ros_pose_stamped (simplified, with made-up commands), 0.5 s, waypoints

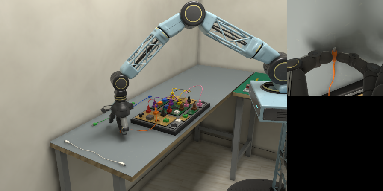R 824 166 21, 1 0 -100, 51 -86 0, 7, tips 0 -18 157, 30 124 158, 0 12 160, -30 122 159. Base. Camera 443 1474 739, 18 -92 -36, -98 -19 -3
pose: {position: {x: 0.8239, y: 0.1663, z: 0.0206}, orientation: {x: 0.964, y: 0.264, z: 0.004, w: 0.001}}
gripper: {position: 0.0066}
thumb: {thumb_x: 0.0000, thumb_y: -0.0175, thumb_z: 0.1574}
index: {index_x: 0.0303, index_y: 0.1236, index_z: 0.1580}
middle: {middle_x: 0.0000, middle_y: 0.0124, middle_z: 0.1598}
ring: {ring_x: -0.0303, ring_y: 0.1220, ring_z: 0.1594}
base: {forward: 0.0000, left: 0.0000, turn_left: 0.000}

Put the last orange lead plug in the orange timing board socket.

pose: {position: {x: 0.8259, y: 0.0513, z: 0.0569}, orientation: {x: 0.980, y: 0.199, z: 0.004, w: 0.001}}
gripper: {position: 0.0000}
thumb: {thumb_x: 0.0000, thumb_y: -0.0141, thumb_z: 0.1556}
index: {index_x: 0.0303, index_y: 0.1262, index_z: 0.1554}
middle: {middle_x: 0.0000, middle_y: 0.0070, middle_z: 0.1568}
ring: {ring_x: -0.0303, ring_y: 0.1286, ring_z: 0.1527}
